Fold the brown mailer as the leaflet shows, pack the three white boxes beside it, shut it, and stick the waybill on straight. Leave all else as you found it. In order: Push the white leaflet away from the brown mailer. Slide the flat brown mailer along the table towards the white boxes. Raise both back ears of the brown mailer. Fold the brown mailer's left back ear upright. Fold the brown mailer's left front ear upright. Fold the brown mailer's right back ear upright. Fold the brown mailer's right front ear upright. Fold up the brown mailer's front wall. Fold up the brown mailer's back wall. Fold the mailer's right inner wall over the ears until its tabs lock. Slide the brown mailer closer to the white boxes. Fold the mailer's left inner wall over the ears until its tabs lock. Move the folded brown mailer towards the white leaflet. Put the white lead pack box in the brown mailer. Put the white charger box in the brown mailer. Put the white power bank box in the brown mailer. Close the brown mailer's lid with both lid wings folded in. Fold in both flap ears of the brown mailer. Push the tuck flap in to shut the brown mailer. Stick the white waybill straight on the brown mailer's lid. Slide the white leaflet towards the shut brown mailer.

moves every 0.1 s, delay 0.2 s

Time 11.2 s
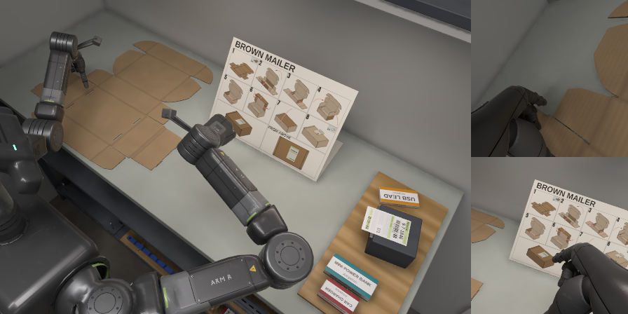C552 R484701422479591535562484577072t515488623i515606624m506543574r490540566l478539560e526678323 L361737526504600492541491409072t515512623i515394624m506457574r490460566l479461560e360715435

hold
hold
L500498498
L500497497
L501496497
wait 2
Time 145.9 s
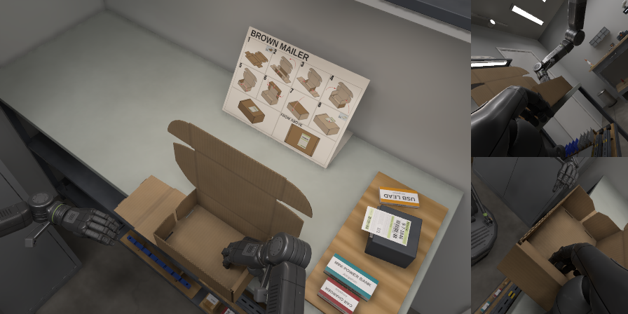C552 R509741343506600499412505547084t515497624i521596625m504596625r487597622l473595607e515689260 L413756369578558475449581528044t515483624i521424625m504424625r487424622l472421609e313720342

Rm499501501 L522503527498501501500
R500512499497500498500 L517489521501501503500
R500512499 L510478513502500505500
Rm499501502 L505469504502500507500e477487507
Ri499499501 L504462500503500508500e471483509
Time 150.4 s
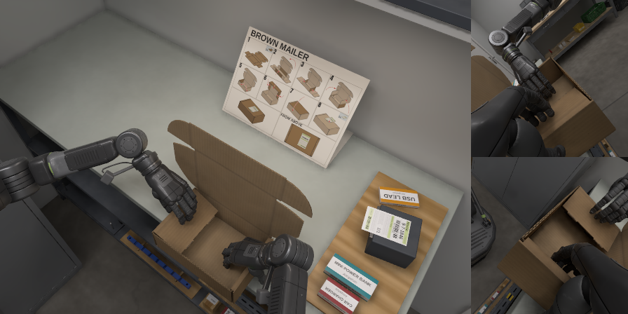C552 R509741343504600501412503547085t515497625i521597625m504597625r487597622l473595607e515689260 L463727376517597485428523565046t515483624i521423625m503422625r487424622l472421609e366697384

Rt500505501i500495501m500498501r500494500 Lm501501500
Rm500498501 Li499502501m500502500
hold
Rt500502500i500496500l499502499 Lm500502499
Rm500498501 Lt500499500r500502500
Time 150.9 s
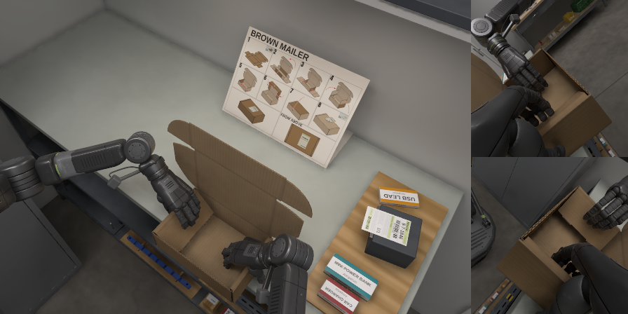C552 R509741343503600501412503547079t515501626i521594626m504596625r487591622l474589609e515689260 L464731376510599491427514567046t515483624i521422625m504422626r487424622l472421609e369696384

L501506503503500500500t500495500i500501499r500506500l500504500
Rt500498500i500498501m499499501 L503511506507500499500
Rt500497500m499500501 L504515508510500499500t500496500r500506500l500504500
Rt500497499i500499500 L504515509510500498500t500499500i500501500r500500499
L503513510509499498500t500494499i500504500m500501500r500499500
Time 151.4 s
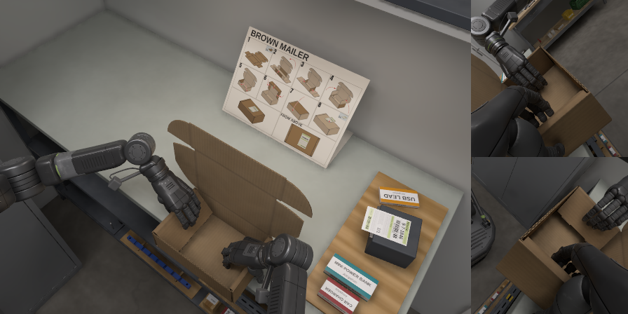C552 R508741343503600501412503547077t515502626i521594625m505595625r487590622l474588609e514689260 L464732376511599495428512568042t515480624i521422625m504424625r487428622l472424609e370696384

Rt500501500i500498500 L503510511508499497500i500505500m500502500
Rt499500500 L502507511507499497500t500494499i500506500r500501500
Rt500501500i500497501m500498501r500497500l499502499 L502506509506499498500t500495499i500507499m500503500l500501500
L500504507504499499500t500495499i500507499m500503500l500502500
Rt500499500i500498500m500499501r500498500 L499502506t499494499i500508499m500503500r500501500
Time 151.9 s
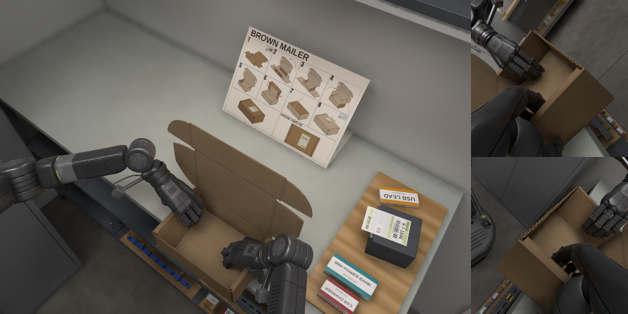C552 R508741343503600500412503547080t515499625i521594625m504595624r487590622l474588609e514689260 L466737381514599509427504569035t516475624i521424625m504425625r487428622l472426609e369697383

L498501507502499500500t499493499i499509499m500503499r500501500
L498501508t499493499i499510499m500504499r500502500
L498501509t499493498i499511498
L499501509t499492498i499512498m500506499l500502500
L499501507501500500500t499491498i499512498m500506499r500502500l500503500
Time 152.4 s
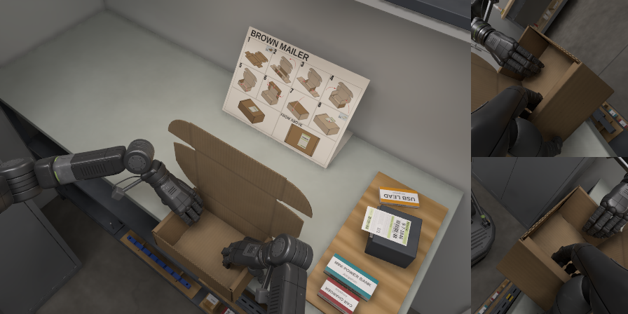C552 R508741343503600501412503547081t515498625i521594625m504595624r488588622l474586610e514689260 L466738382516598513427502568030t516471623i521425625m504427625r487430622l472428609e368697384

Lt499491498i499513498e498496503
L498500505t499490497i499514497r500503499
Lt499489496m500506498
L499500505t499488496i500515497r500503499
Lt499487496m500507498
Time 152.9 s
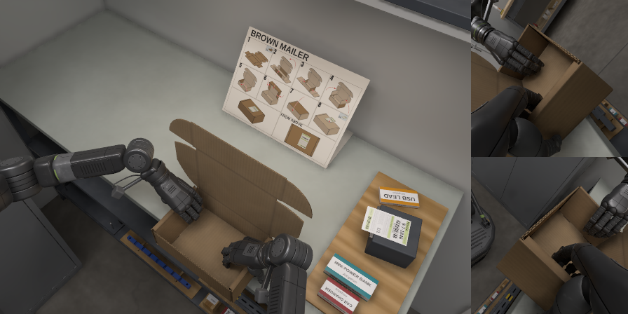C552 R508741343504600501412503547081t515498625i521594625m504595624r487588622l474586610e514689260 L466738384516598514427502569025t516468623i521427625m504429625r487432622l472431610e368696384

Lt499486495i499516496
Lt499484495i499517496m500508498
Lt500483494i499516496m500508498r501502500l501502500
Lt500483494i500515496
Lt500482493i499515496m501506498r500502500l500503500
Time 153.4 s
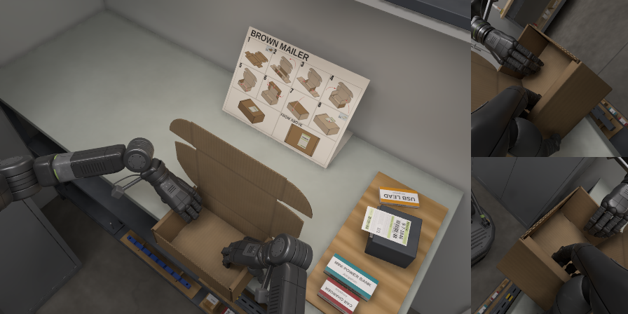C552 R508741343504600501412503547081t515498625i521594625m504595624r488588622l474587610e515689260 L466738384516598514427502568020t516466622i521430625m504432624r487434621l472431610e367696384

L501498503500499500500t501481493i499514496m501506499r500502500
L501497502t501481493i499514496r500502500l500502500
Lt502481492i500512496m500504499r500502500l500503500
L502496500t502480491i500514495m500506498r500502499l500503500
Lt502479491i499515495m500507498r500503499
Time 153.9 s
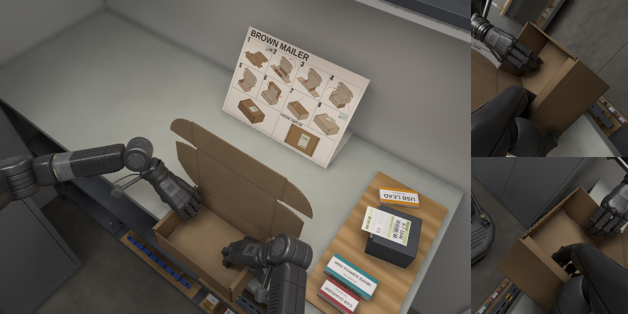C552 R508741343504600501412503547081t515498625i521594625m504595624r488588622l474587610e515689260 L465738385515598515426501568008t515461622i521438624m505438623r488437621l472434610e367696384

L502495500t502478490i499516495l500502500
Lt502476488i499516494m500507497
Lt503474488i499518494m500509497l500502500
Lt503473487i499518493r500502500
Lt503471486i500519493m500509496
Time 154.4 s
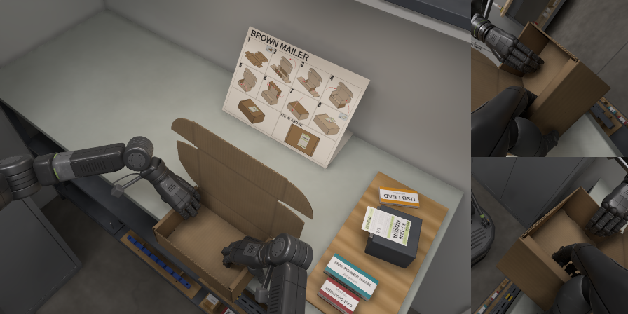C552 R509741343503600501412503547081t515498625i521594625m504595624r488588622l473587610e515689260 L466738385515598514426501568007t515461622i520439624m504439624r488439620l472438610e367696385

Rm500499501 L500497499t503470485m500510496l500502500
R502508495497499497500t500505500i500496501m500498501 L500499499504499497500t502475489i499516494m500509496
R504502492498499499500t500507500i500495501m500497501 L499501498508499493500t501481492i498513496m500507497
R505496490498500500500 L498502497512498490500t501484494i499510496m500506497
R505490489499500500500t500504501i500494501m500496501r500499500l499502499 L497503497513498489500t501487495i500509497r500501500l501501499
R504487492500500501500t500504500i500495500m500496500r500498500l499500500 L496504496511498490500t501489496i500508497m500505497
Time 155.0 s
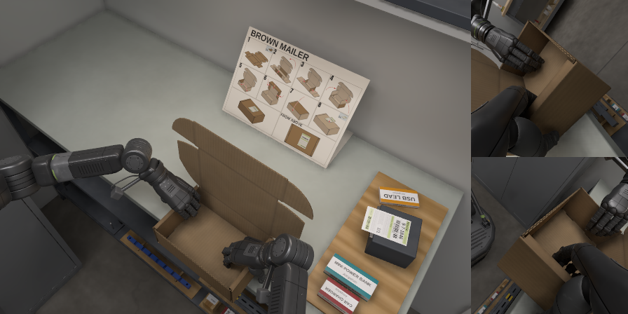C552 R509741343503600501412502547077t515502625i521593625m504595625r488588622l473587610e515689259 L466738385519596519426501567007t515461623i521439625m504439624r488440621l472440610e365697384

R503487494501500501500t500505500i500495500m500496500r500497500 L496505497509499491500t501490497i499507498m501505498
R501492497t500498499i500499500m500496500r500496500l499500499 L497506498506499494500t501490497i499506498m501504498
Rt500499499i500496500m500495500r500495500l499501499 Lt501490497i499505499l500499500
Rt500501499m500495500r500495500l499501499 Li500504499
R500499500m500495500r500495500l499503498 Lt502491497
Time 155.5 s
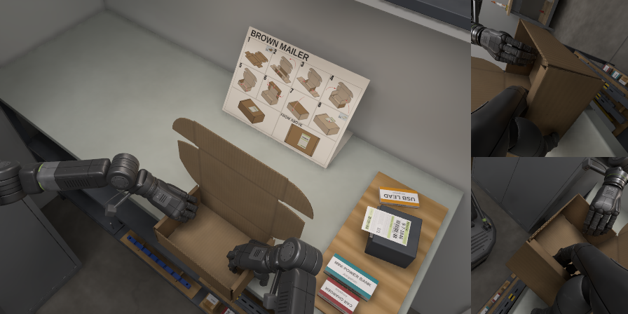C552 R511737339501600501412500547064t515508625i521585626m504588625r488585622l473584611e516688256 L466738385533588536424502565008t514463624i521440624m504440624r488440621l472440609e357700383

Rt500505500i500496500m500495500r500495500l499503498 L499499500500500500500
Rt499505500i500496500m500495500r500495500l499504498
Rt500505500i500495500m500495500r500495500l499508498
Rt500505500i500495500m500495500r500495500
Rt500505500i500494500m500495500r500495500
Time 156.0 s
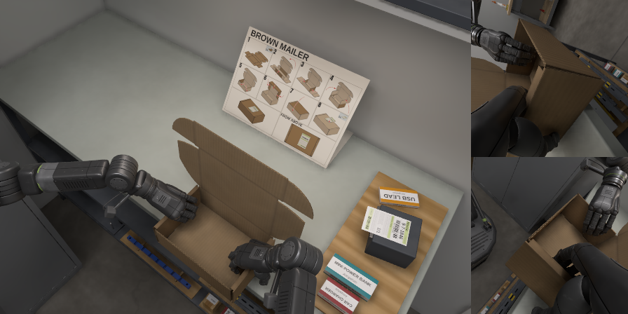C552 R511737339501600501412501547053t515512624i521580626m504581625r488577622l473582611e516688256 L466738385533587536424502565008t515463624i521440625m505440624r488440621l472440609e356701383

Rt500504500i500494500m500495500r500495500
Rt500504500i500494500m500495500r500495500 L499501499
R500498500500500501500t500504500i500494500m500495500r500495500 L498505498502500499500
R501497500t500504500i500493500m500495500r500495500 L497507498502500498500t502491498i500504499
Rt500504500i500493500m500495500r500495500 L497509498502500498500
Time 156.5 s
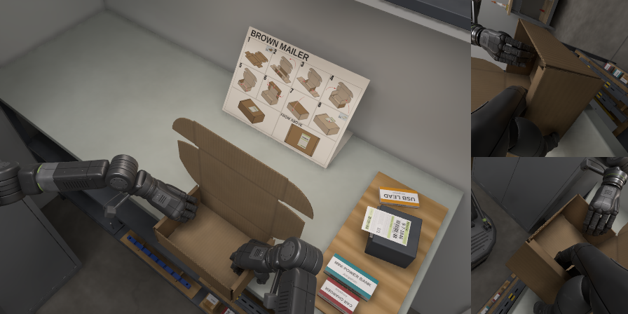C552 R511737339501600501412501547038t515518624i521571626m504573625r488569622l472590609e516688256 L466738385533587536424502565008t514463623i521440625m505440624r488440621l472440609e356701383

Rt500504500i500493500m500495500r500495500 L497510498
Rt500504500i500493499m500495500r500494500 L497511499501500500500
R499499500499500500500t499504500i500498499m500495500r500494500 L497512499501500500500
Rt499504500m500495500r500494500 L497513499
Rt500504500m500495500r500494500 Lt502489496m500501500
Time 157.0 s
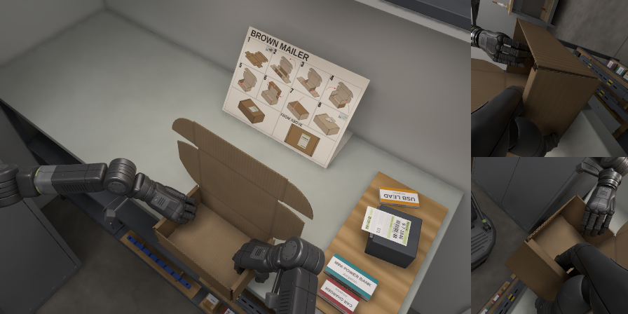C552 R512736339500600501412500547024t516524624i521562626m504565625r488561622l472590609e516688257 L466739385536585539424502565008t514464624i521440625m505440624r488440621l472440609e355702382

Rt500504500m500495500r500494500
Rt500504500i500499500m500495500r500499499
Rt500504500m500500499 L497512499
Rt500504500m500501499
Rt500504500
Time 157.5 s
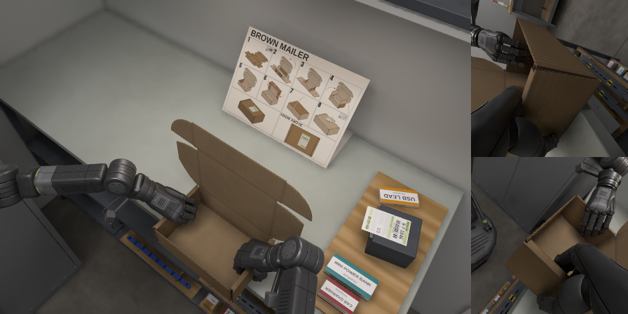C552 R511736339500600500412500547015t515530624i521562625m504558626r487555623l472590609e516688257 L466739385535585539424502565009t513463624i521440625m504440624r488440621l472439609e355702382

Rt500504500
Rt500504500 Lt503486495i500505498m500503499
Rt500504499i500496499m500499500 L497510499t505477490i499510496m500505498r500502499l501501500
Rt501514494i500491497m500496498r500498499 L498508499t505473488i499513495m500507498r500503499
R499499500t503524489i499485495m500493497r500496498l501499500 L498506499501500500500
R498499500t503528487i499483494m501492497r501495498 L499504499t505473488l500501500
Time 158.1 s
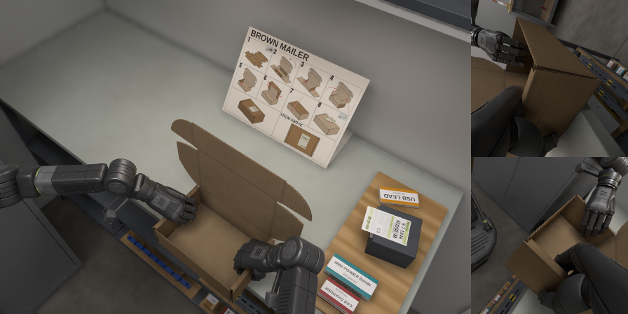C552 R512736339500600500412500547010t515535625i521561626m504559625r488556622l472590609e516688257 L466739385535585539424502565007t513463623i521440624m504440624r487440621l472440609e355702382

Rt503527488l501498500 L499502499500500499500
R498498500l500498501 L499500499
R498495499m500493497r500497499l500498501 L499496499l500502500
R498491499501500500500t502527487 L499493499
R498488499l500501500 L500489499
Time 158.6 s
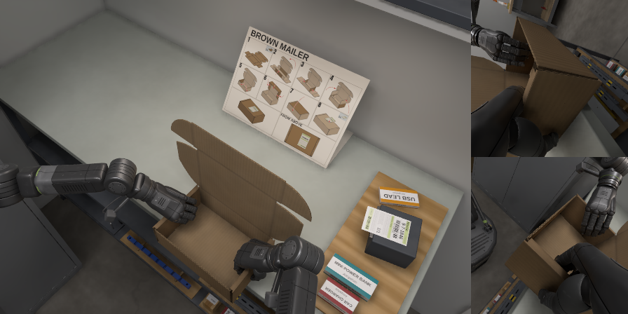C552 R511736339500600500412500547007t516537624i521560625m505557625r488555621l472588609e516688257 L466739385535586538424502564007t513462623i521440624m504440624r487440621l472440609e355702382

R499488500 L500487499
R499488500 L500487499
R499489500 L499489500
R498492500 L499492500
hold
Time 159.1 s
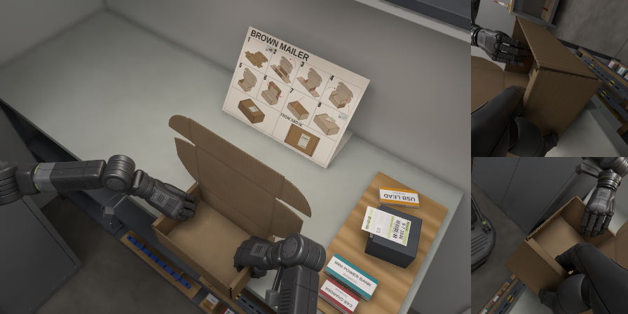C552 R511731339500600501412500547007t516537624i521560625m504557625r488555621l472588610e517686256 L466735385535585539424502565007t513462623i521440624m504440624r487440621l472440609e355700383

hold
hold
B503498504
B510492514
B522483530
B533475545
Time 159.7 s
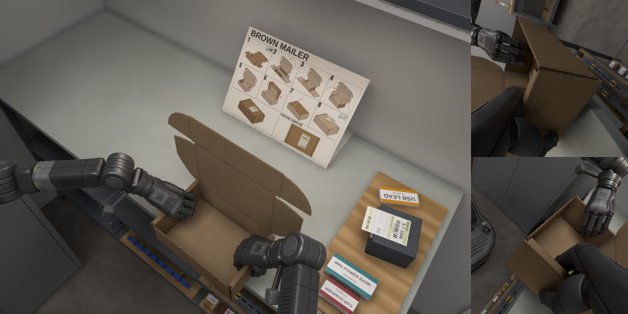C552 R511730339500600501412500547007t516537624i521560625m504558625r488555621l472588610e517686257 L466733385535585539424502564007t513462623i521440624m504440624r487440621l472440609e355700383

B543468556
B548465562
R501500501 B551464566
B549465566
Rt501526488r501496498 B545468560
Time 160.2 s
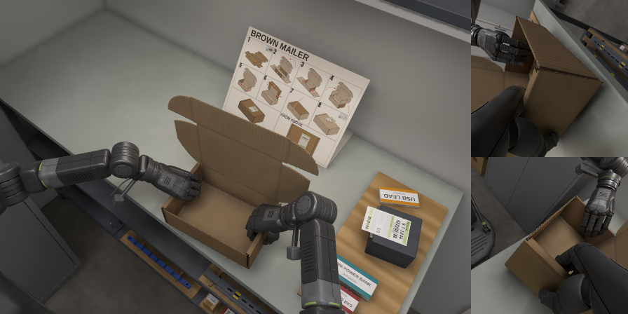C552 R521730364500600501405500532007t516537624i521560625m504558625r488555621l472588610e540686283 L469734401528585544414502551007t513462623i521440624m504440624r487440621l472440609e360700381

B538472552
B529479539
B517487524
B506495509
hold
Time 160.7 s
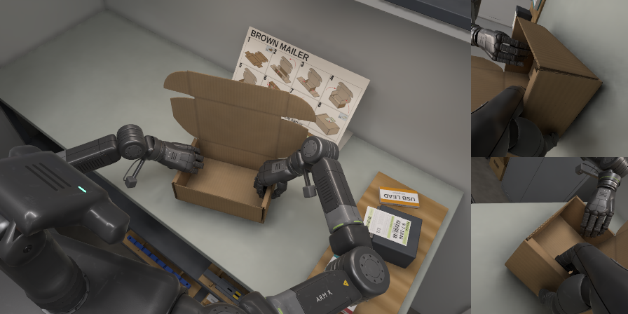C552 R526730396499600500401499511007t516537624i521560625m504557625r488555621l472588610e562686321 L468734422518585549405502532007t513462623i521440624m504440624r487440621l472440609e364700379

L498497497
hold
hold
hold
hold
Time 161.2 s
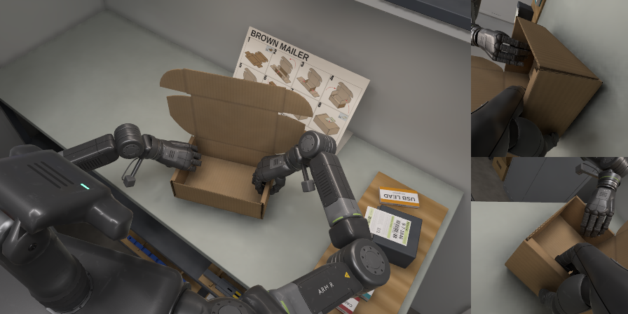C552 R525730397500600501400500510007t516537624i521560625m504557625r488555621l472588610e563686323 L466733422518585549405502531007t513462623i521440624m504440624r487440621l472440609e365700379

hold
hold
hold
hold
R502500492500502500500 L504500496500502500500
